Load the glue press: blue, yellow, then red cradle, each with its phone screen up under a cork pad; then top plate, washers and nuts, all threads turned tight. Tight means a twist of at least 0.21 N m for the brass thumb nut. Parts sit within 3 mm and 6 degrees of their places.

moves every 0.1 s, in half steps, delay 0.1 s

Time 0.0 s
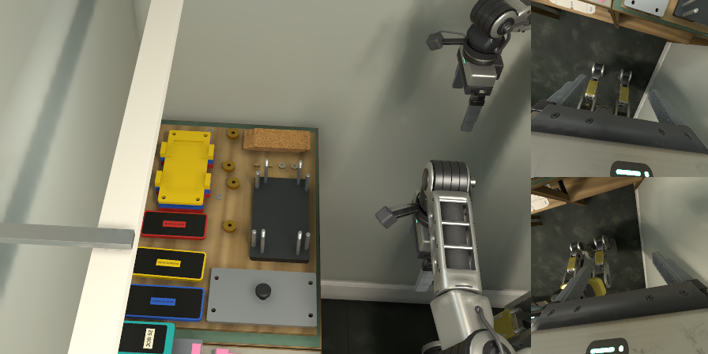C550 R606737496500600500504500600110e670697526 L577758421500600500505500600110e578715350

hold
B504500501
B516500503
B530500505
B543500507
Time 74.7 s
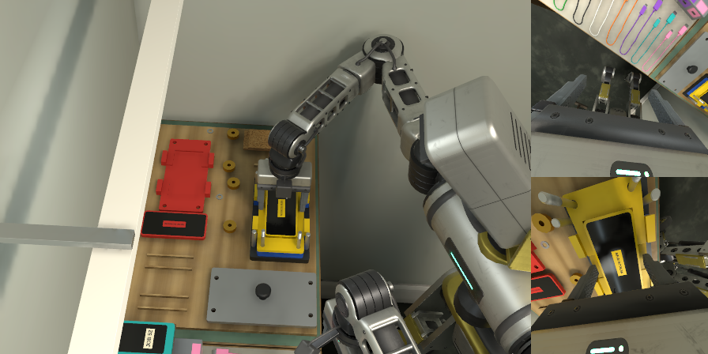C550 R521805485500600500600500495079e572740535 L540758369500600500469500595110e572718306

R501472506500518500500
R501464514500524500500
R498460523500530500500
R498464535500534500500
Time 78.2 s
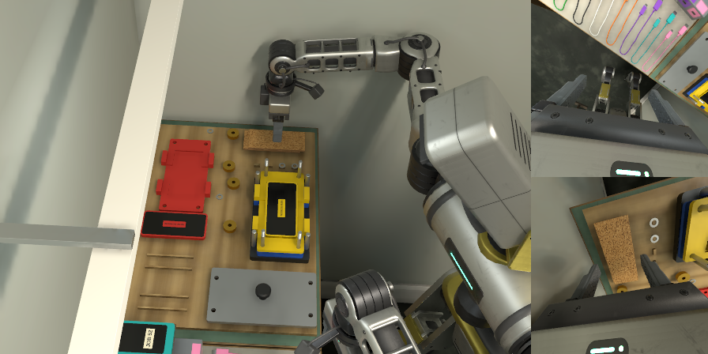C550 R519803543500600500496500400071e591740537 L540758369500600500469500595110e572719306

R500540500
R500536500
R502526500
R502518500
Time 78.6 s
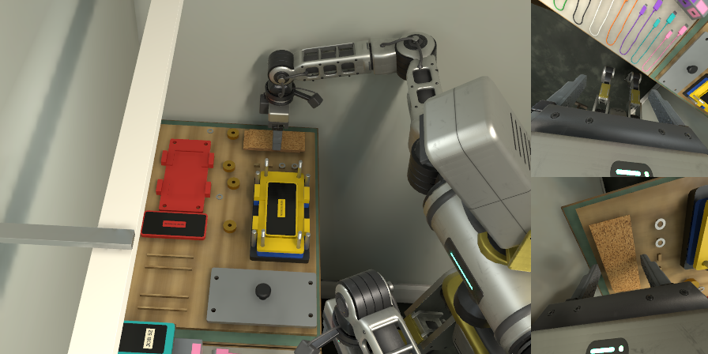C550 R519811543500600500496500400071e590740537 L540758369500600500469500595110e572719306

R500512500
hold
R500502500
R500500500500500500460
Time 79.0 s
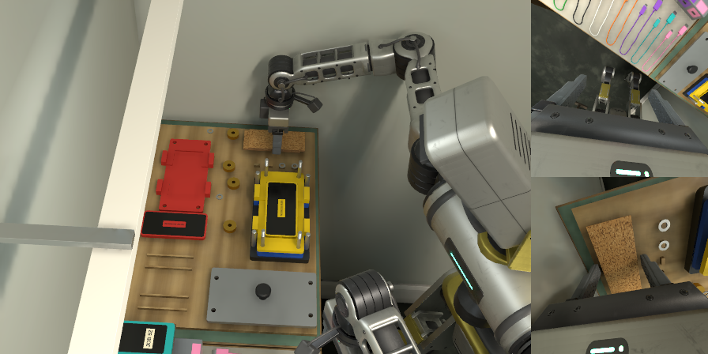C550 R519814543500600500496500400071e589740537 L540758369500600500469500595110e572719306

R500500500500500500460
R500500500500500500460
R500500500500500500490
R500500500500500500490
R500500500500500500490
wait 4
R500492500
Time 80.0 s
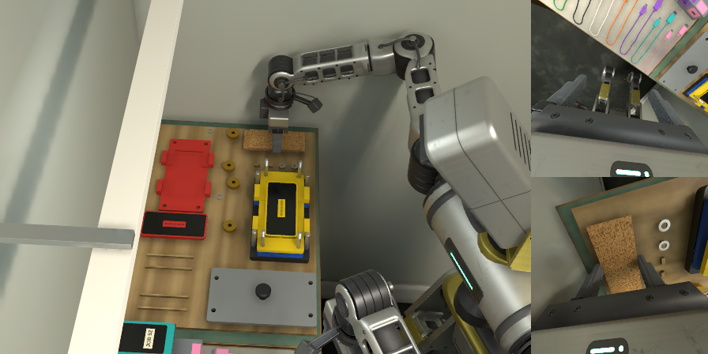C550 R519814543500600500496500400061e589740537 L540758369500600500469500595110e572719306

R500486500e504506501
R500482500500496500500
R500482500500490500500
R500472498500484500500
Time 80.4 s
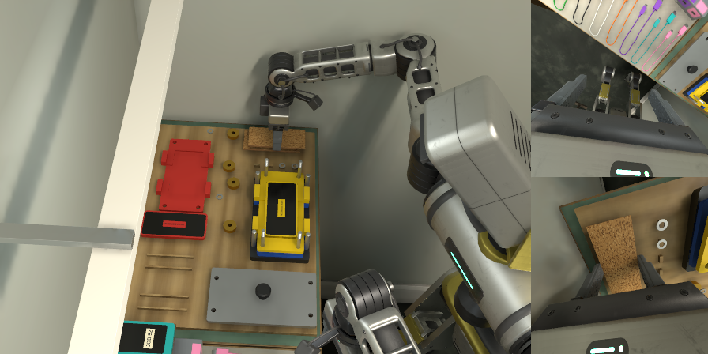C550 R519811543500600500497500400061e590740537 L540758369500600500469500595110e572718306

R499460496500478500500
R500450490500470498500
R501444484500466498500
R502446475500464500500
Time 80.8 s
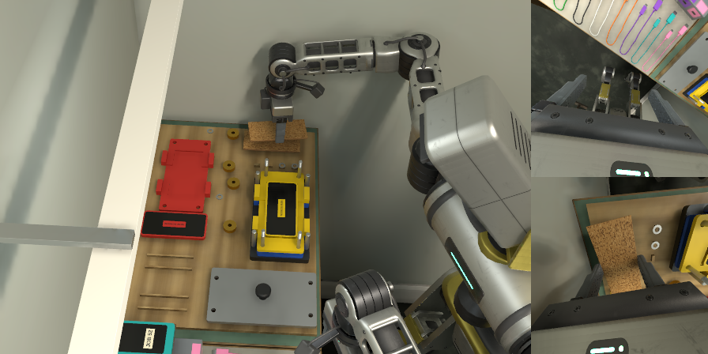C550 R519803542500600500514500401061e591739537 L540758369500600500469500595110e572718306

R502452465500464500500e504508501
R500466453500464500500e498508498
R500480443500464500500
R501490439500464498500
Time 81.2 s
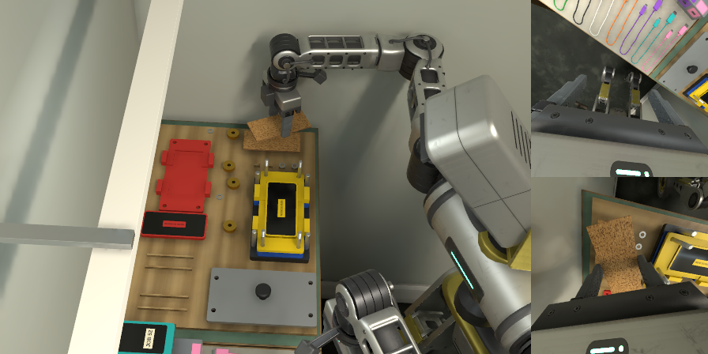C550 R520792534500600500541501409061e592740537 L540758369500600500469500595110e572718306

R501494439498464500500
R501498439498464500500
R501498437500464500500
R501498437500464498500
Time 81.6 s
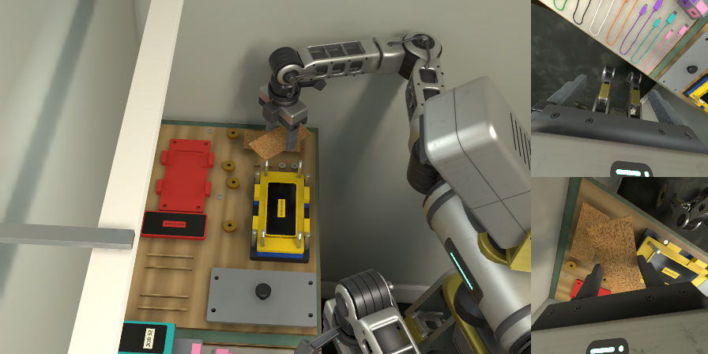C550 R520791521500600500565500424061e591739537 L540758369500600500469500595110e572719306

R501498439498466498500
R501498439498466500500e476508500
R501496437500464500500
R501496439500464500500
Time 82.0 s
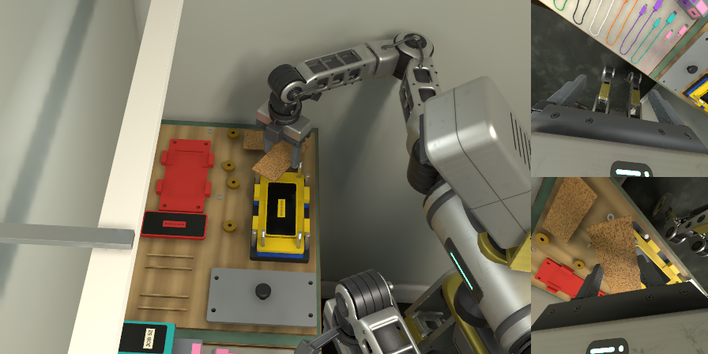C550 R520790507500600500583500444061e586740537 L540758369500600500469500595110e572718306

R501500439500464500500
R501508439498464500500
R502516443498464500500
R502526455500466500500
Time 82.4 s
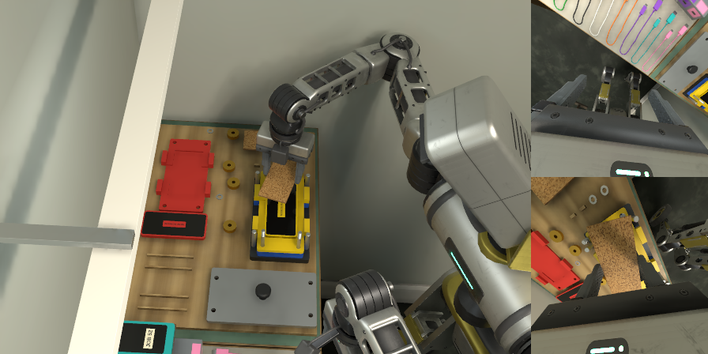C550 R521790493500600500595500470061e578740536 L540758369500600500469500595110e572718306

R502536467500470500500
R501534482500478500500
R501528492500484500500
R500522498
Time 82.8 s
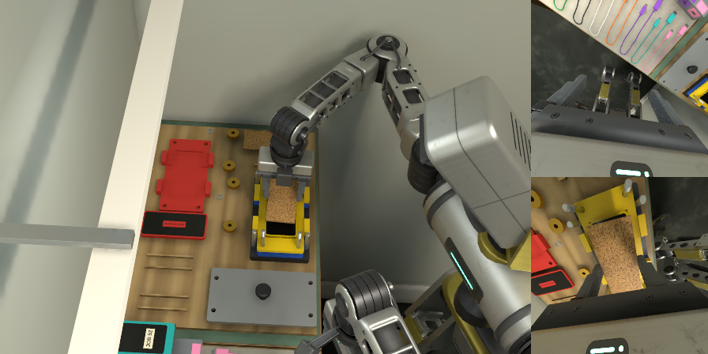C550 R521797485500600501600500492061e573740535 L540758369500600500469500595110e572718306

R500520502500496500500
R500520502
R500520500
R500512500
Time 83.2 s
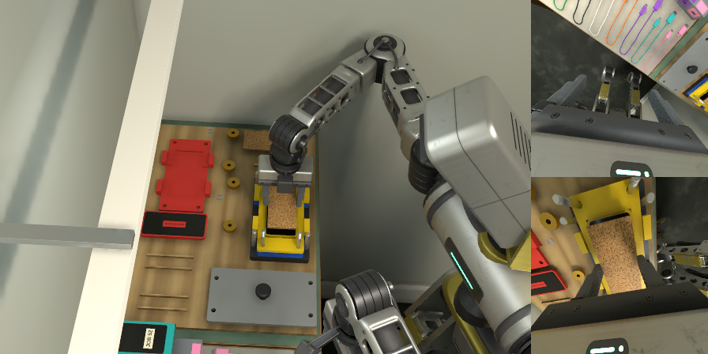C550 R521802485500600500600500497061e572740535 L540758369500600500469500595110e572718306

hold
hold
hold
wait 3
R498504500
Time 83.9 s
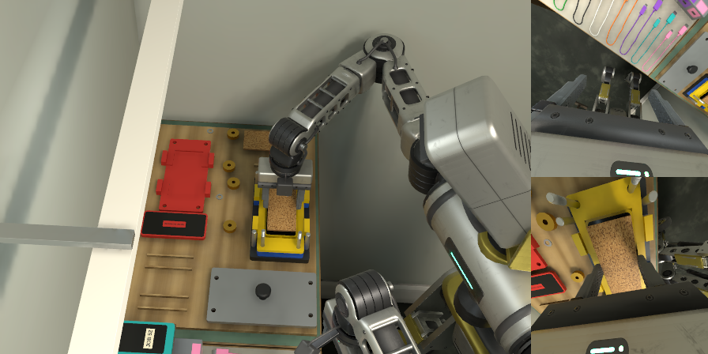C550 R521804485500600500600500497061e572740535 L540758369500600500469500595110e572718306

R498510500500502500500
R500510500
R500508500
hold
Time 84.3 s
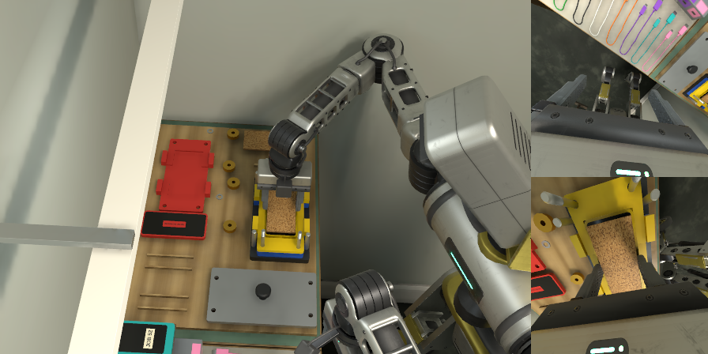C550 R521805485500600500600500496061e572740535 L540758369500600500469500595110e572718306

R500502500500500500510
R500500500498500500509
hold
R500500500500500500500
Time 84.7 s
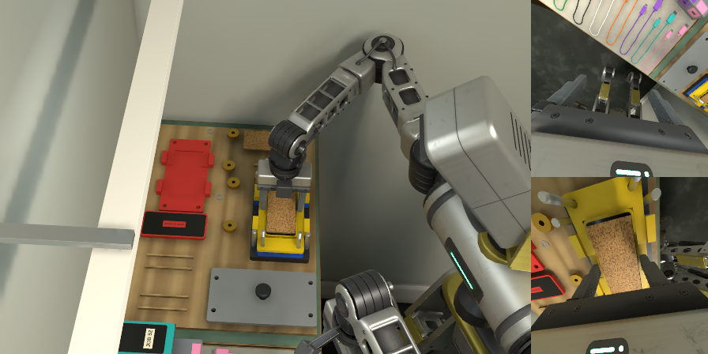C550 R521806485500600500600500496070e572740535 L540758369500600500469500595110e572718306

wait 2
R500492500
R500484500
R494480503
R487480508500500500539
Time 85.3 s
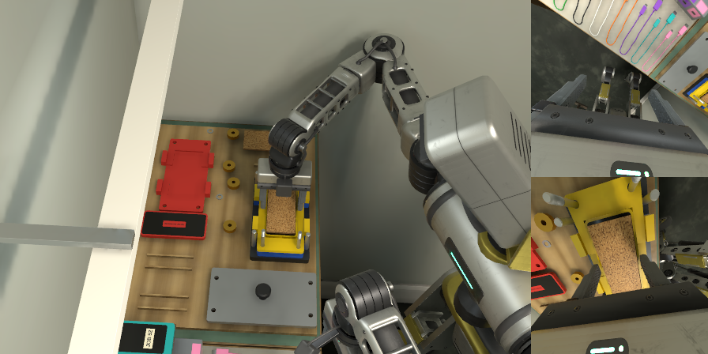C550 R521804485500600500600500496070e572740535 L540758369500600500469500595110e572718306

R469482518
R448482530
R428486540
R415490546
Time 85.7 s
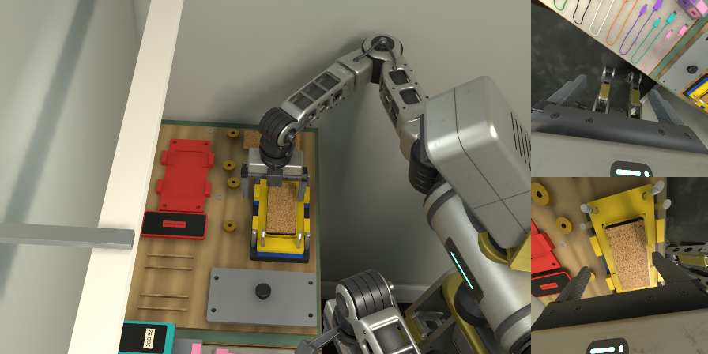C550 R514800489500600500600500496109e570740535 L540758369500600500469500595110e572718306

R409494549
R410496551
R410498551
R408502551
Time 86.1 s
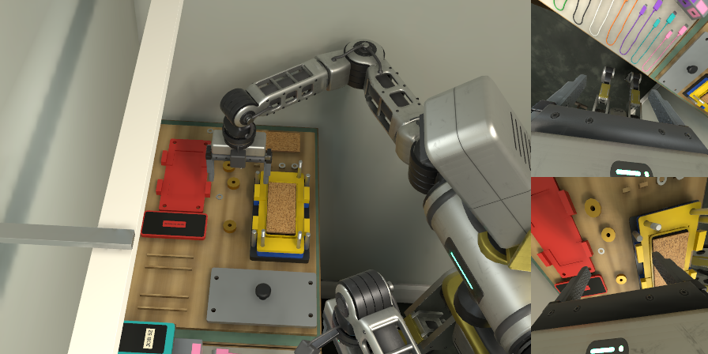C550 R495798500500600499600500496109e560741531 L540758369500600500469500595110e572718306

R408508551e435502467
R411512549e434500461
R424518542
R441526533
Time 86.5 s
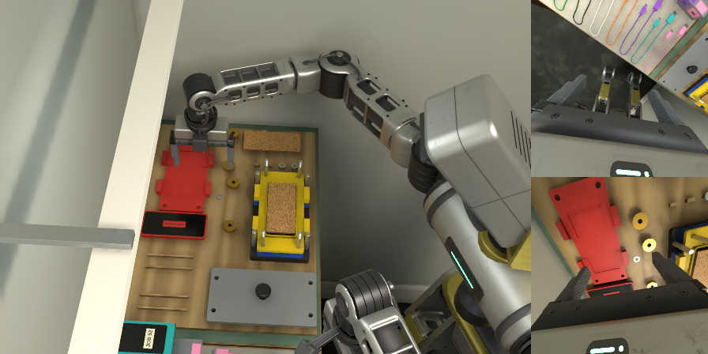C550 R475799511500600499600499496109e545742524 L540758369500600500469500595110e572718306

R465526521
R483522509
R494512503
hold
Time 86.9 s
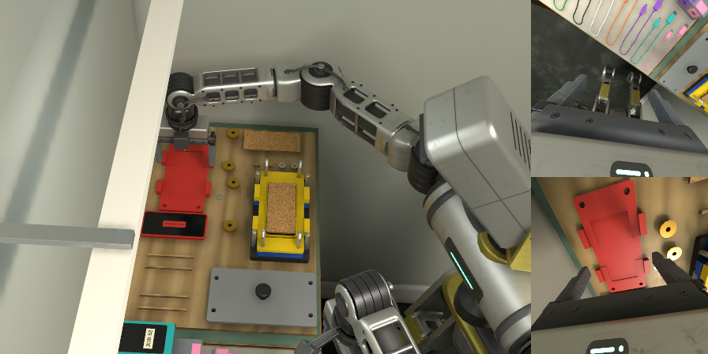C550 R466804516500600500600500496109e538744518 L540758369500600500469500595110e572718306

hold
hold
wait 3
R500508502
R500520502
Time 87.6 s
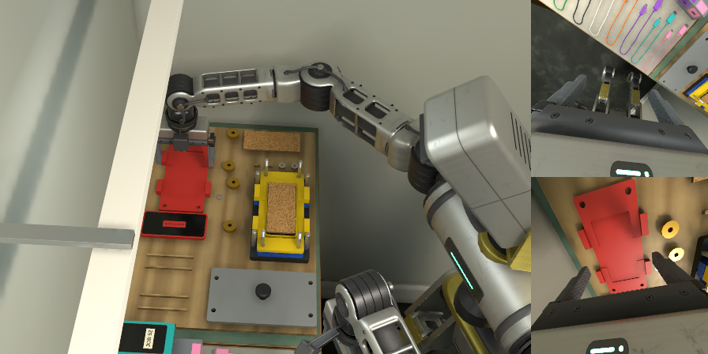C550 R466805516500600500600500496109e538744518 L540758369500600500469500595110e572718306

R498534502
R498542502
R500540500500498500500
R500530500
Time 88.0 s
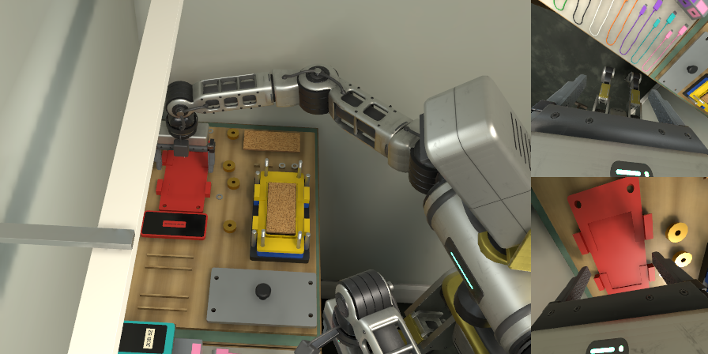C550 R466811516500600500600500496109e537746517 L540758369500600500469500595110e572718306

R500520500
R500512500
R500506500
R500502500
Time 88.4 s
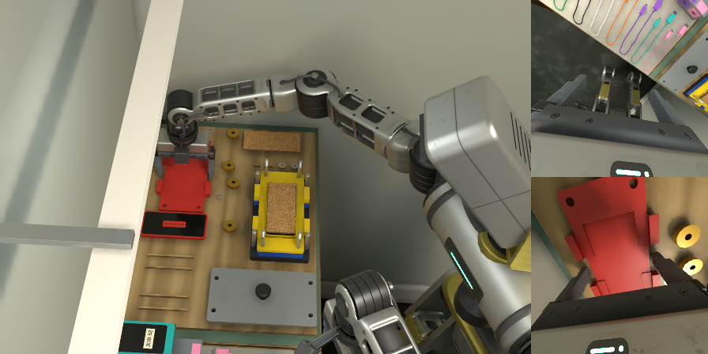C550 R466816516500600500600500497109e537748516 L540758369500600500469500595110e572718306

hold
R500500500500500500460
R500500500500500500460
R500500500500500500460
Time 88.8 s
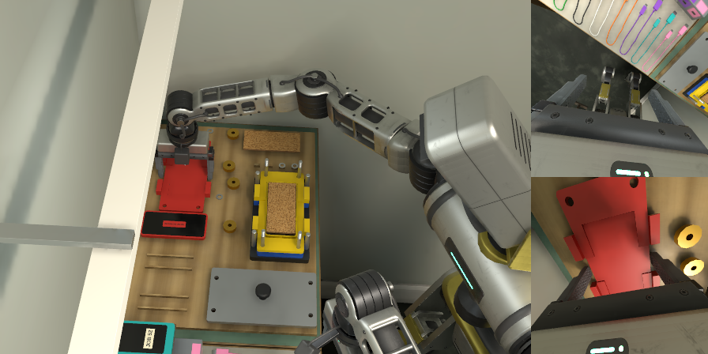C550 R466817516500600500600500497099e537748516 L540758369500600500469500595110e572718306

R500500500500500500490
R500500500500500500490
R500500500500500500490
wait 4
R500490500
R500480500
R500476500
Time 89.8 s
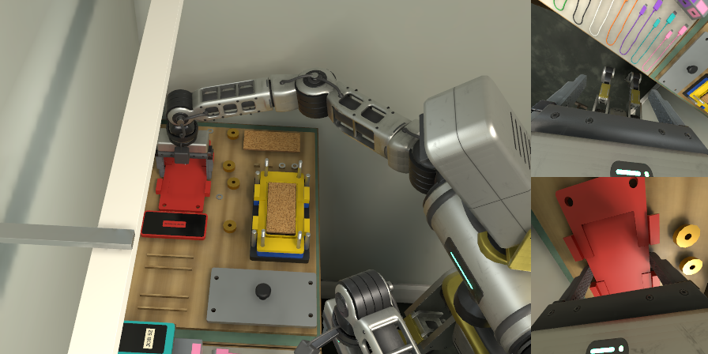C550 R466815516500600500600500497099e537748516 L540758369500600500469500595110e572718306

R500476500
R504468497
R509458494
R526444485
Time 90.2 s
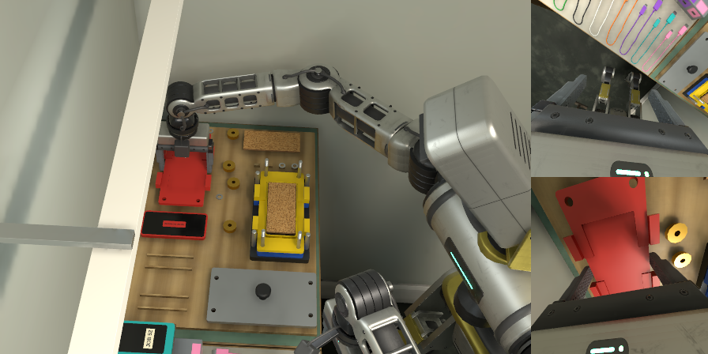C550 R466809516500600500600500497099e538746517 L540758369500600500469500595110e572718306

R542436476
R561442465
R575452456
R585462452
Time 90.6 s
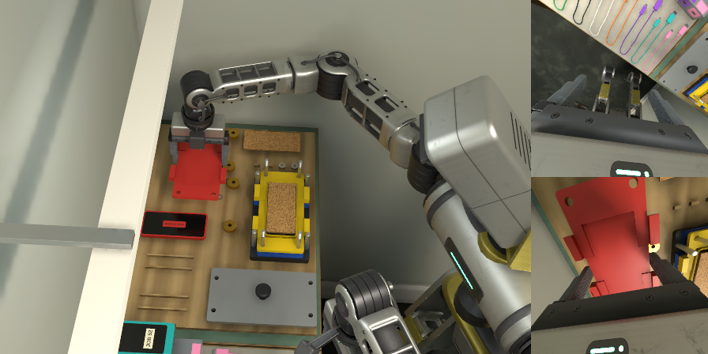C550 R477797510499600500600501497099e546742524 L540758369500600500469500595110e572718306

R587470452
R588478449
R590484449
R590488449
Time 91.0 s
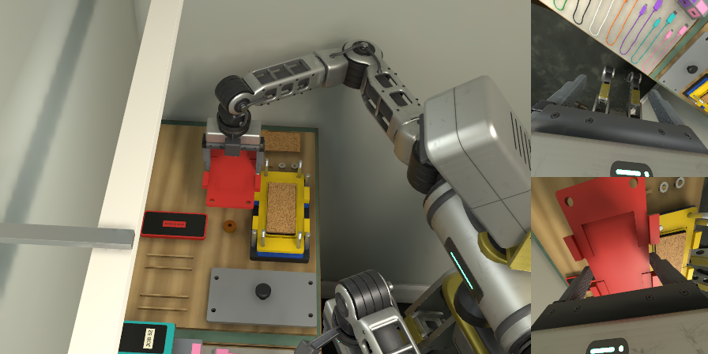C550 R496790499499600500600501497099e559741531 L540758369500600500469500595110e572718306

R588490449
R583494452
R572502459
R552510470
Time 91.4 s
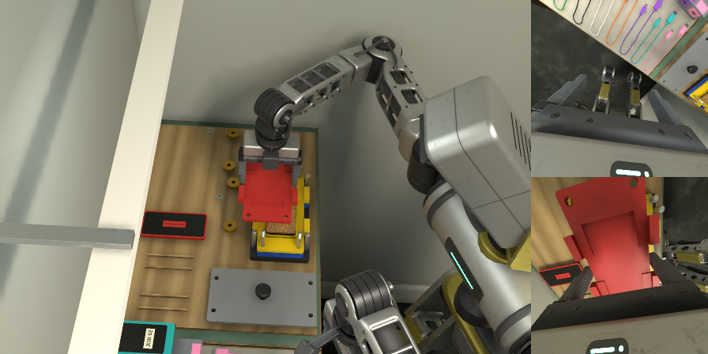C550 R515789489499600500600501497099e570740535 L540758369500600500469500595110e572718306

R531514480e511504504
R514514489e503506504
R504512497e500504500
R500508500
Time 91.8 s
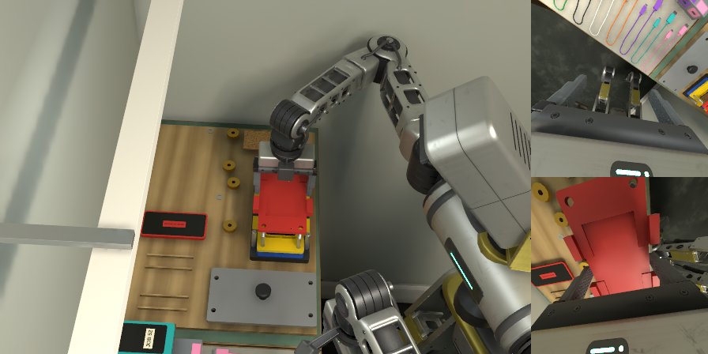C550 R521792485500600500600500497099e573741535 L540758369500600500469500595110e572719306

hold
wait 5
R500500500
R500504500
R500508500
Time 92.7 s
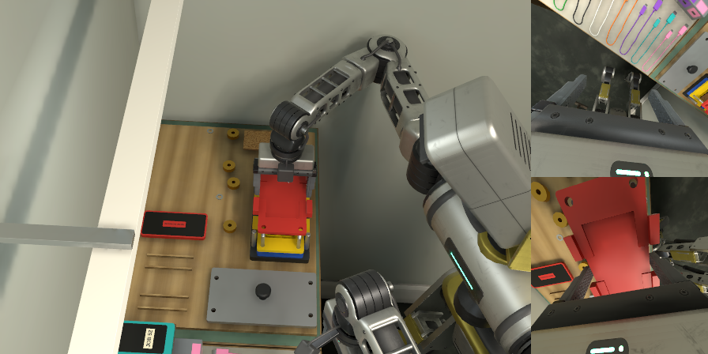C550 R521792485500600500600500497099e573741535 L540758369500600500469500595110e572718306

R500510500
R502510500
R500508500
R500508500
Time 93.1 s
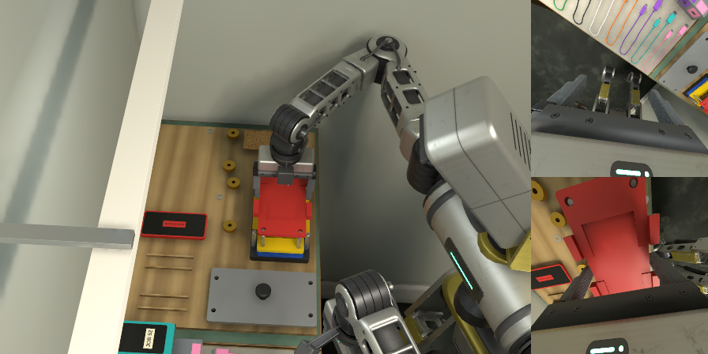C550 R521795485500600500600500497099e573741535 L540758369500600500469500595110e572718306

R500510500
R500510500
R500510500
R500510500
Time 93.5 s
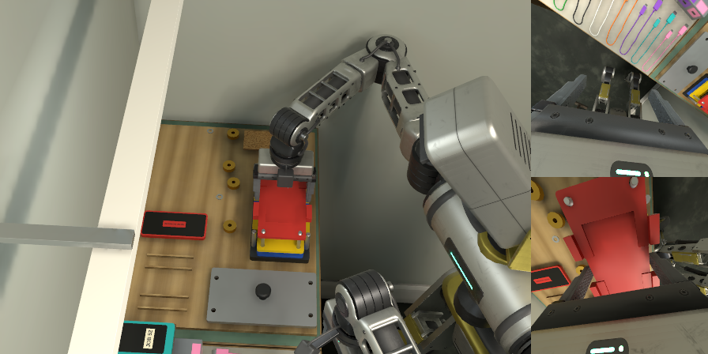C550 R521797485500600500600500497099e573740535 L540758369500600500469500595110e572718306

R500508500
R500508500
R500510500
R500510500
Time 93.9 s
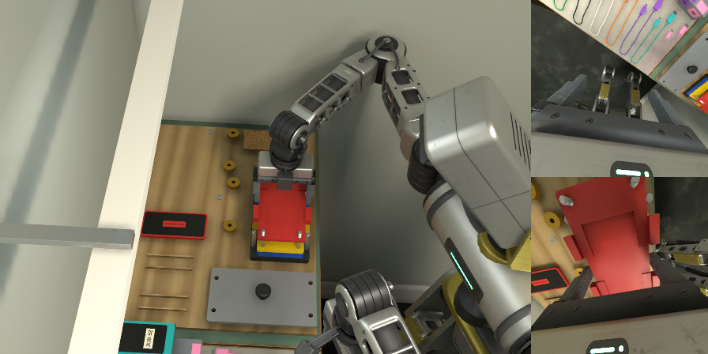C550 R521799485500600500600500497099e573740535 L540758369500600500469500595110e572718306

R500510500
R500510500
R500508500
R500508500
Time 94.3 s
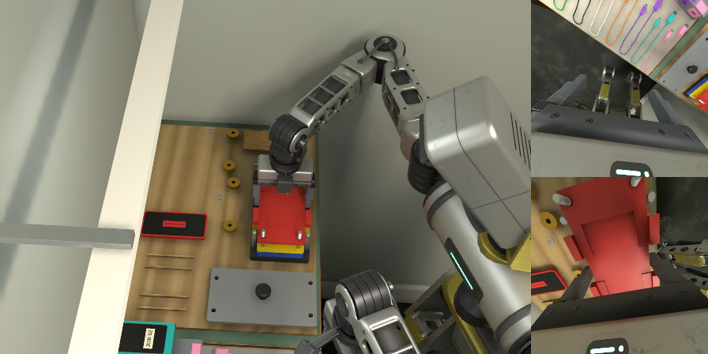C550 R521802485500600500600500497099e573740535 L540758369500600500469500595110e572718306

R500510500
R500510500
R502508500
R502506500
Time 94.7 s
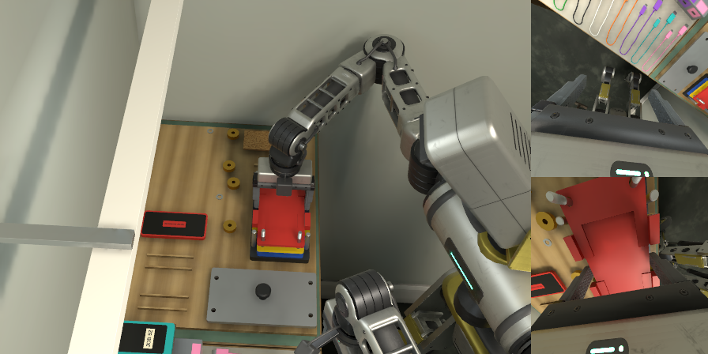C550 R521804485500600500600500497099e572740535 L540758369500600500469500595110e572718306

R500502500
R500500500500500500511
hold
hold
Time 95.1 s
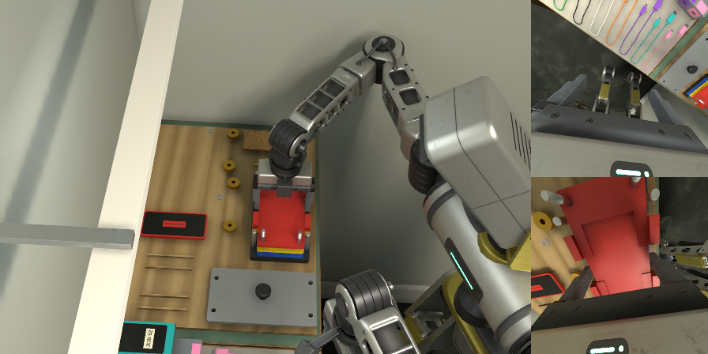C550 R521805485500600500600500497104e572740535 L540758369500600500469500595110e572718306

hold
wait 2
R500490500
R500480500
R500478500
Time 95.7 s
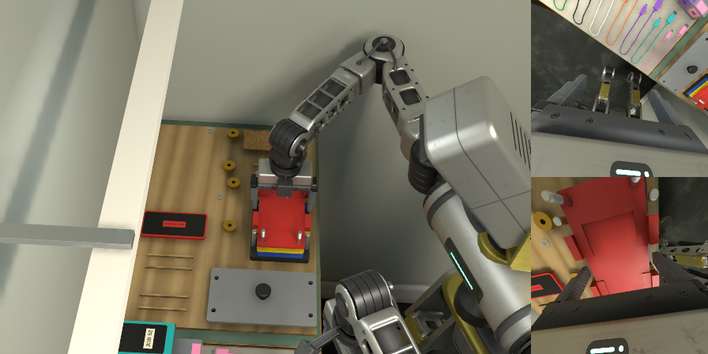C550 R521804485500600500600500497110e572740535 L540758369500600500469500595110e572718306

R498480500500498500467
R492486499500492500500
R483490497500486500500
R471492495500478500500
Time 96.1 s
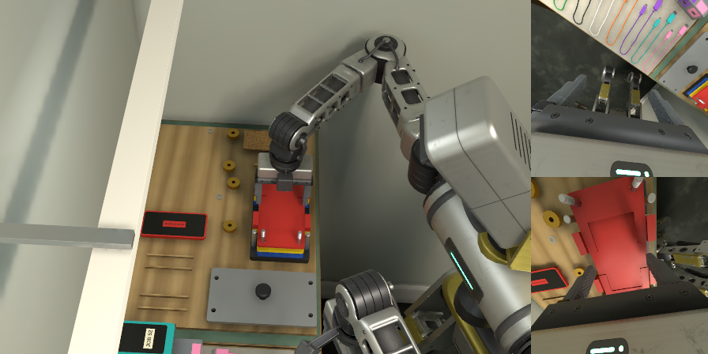C550 R520800485500600500600500499077e572740535 L540758369500600500469500595110e572718306

R460494495500472500500
R455496496500468500500
R452496494502464500500
R452498494502464500500
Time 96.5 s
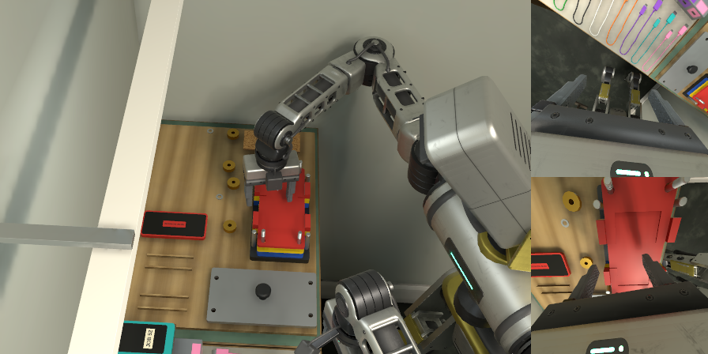C550 R512798484500600500598500520077e565741533 L540758369500600500469500595110e572718306

R450500495500464500500
R450500495500464500500
R452500492500464500500
R452500492500464500500
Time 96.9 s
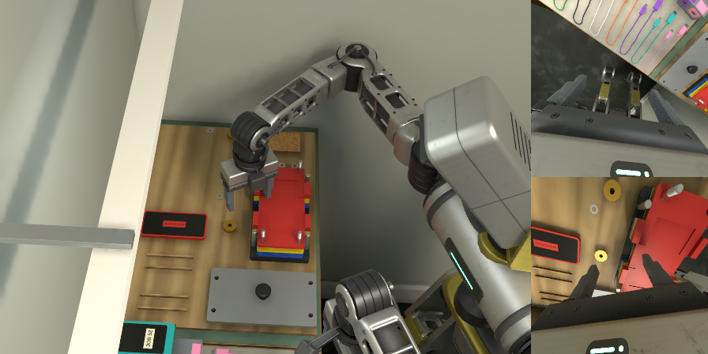C550 R501798483500600500589500546077e556742530 L540758369500600500469500595110e572718306

R452502494500464500500e464498482
R452502494500464502500e464496480
R450502495500464502500e465498478
R450502495500464500500
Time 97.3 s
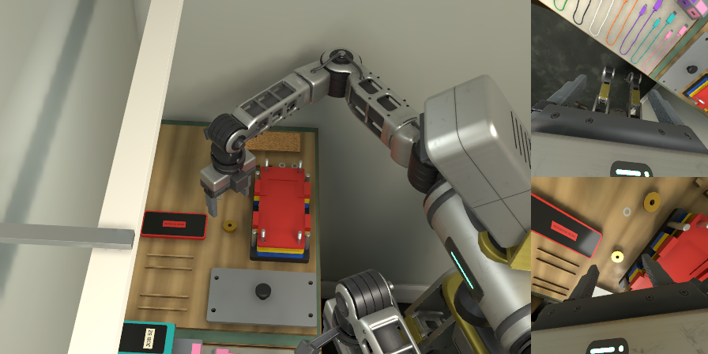C550 R491798481500600500572500569077e548742525 L540758369500600500469500595110e572718306

R452502494500464500500
R452504494500464500500
R452504492500464500500
R452504492500464500500
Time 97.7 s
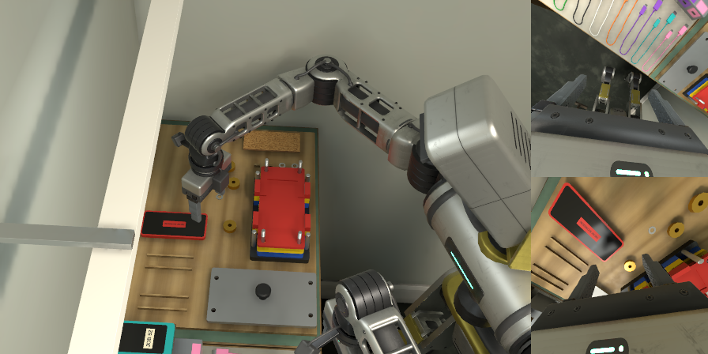C550 R480799480500600500551499586077e540743519 L540758369500600500469500595110e572718306

R452506494498464502500
R452508494498464502500
R454510494500466500500
R460514495500470500500
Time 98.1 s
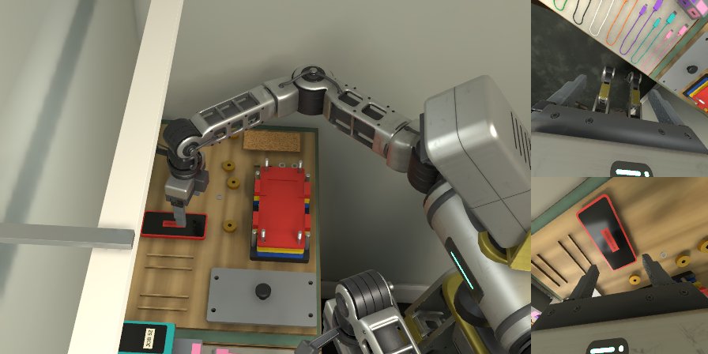C550 R469800479500600500525500597077e533744513 L540758369500600500469500595110e572718306

R471516497500476502500
R484514499500482502500
R492510499500490500500
R498506500500496500500
